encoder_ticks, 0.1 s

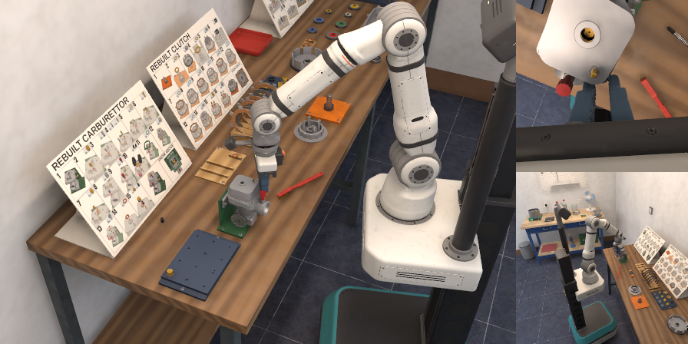R joints -14 9 123 0 47 -1, 449 98 981, 1 0 -100, 27 -96 0, 14. Torso joints 464. Base. Camera 287 1340 2119, 11 -75 -66, -99 -14 0
1886,2148,3451,2044,2587,2032,14,464,0,0,2048

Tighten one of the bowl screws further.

1886,2148,3450,2045,2587,2030,22,464,0,0,2048
